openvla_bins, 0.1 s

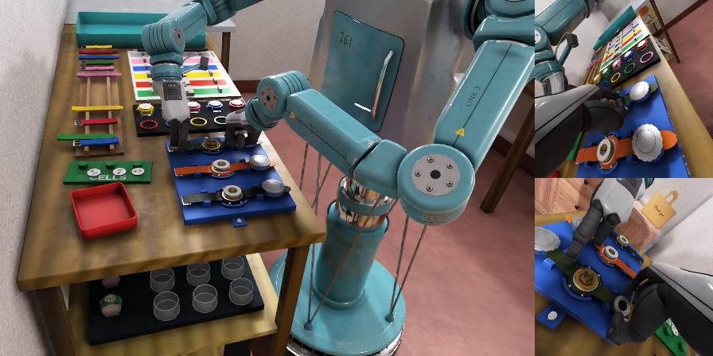R -188 -66 886, -11 82 57, 28 57 -77, 21, tips 17 22 107, 17 72 108, 6 44 69. L -56 -45 874, -13 79 60, 66 52 -55, 0, tips 33 -78 94, 29 -110 121, 5 -40 64. Base. Camera 1297, 11 -81 -57

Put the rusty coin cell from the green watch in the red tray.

130 124 125 128 128 128 48 128 130 127 128 126 128 128 128 128 128 128 128 128 128 128 0 128 128 128 128 128 128 128 128 128 128 128 128
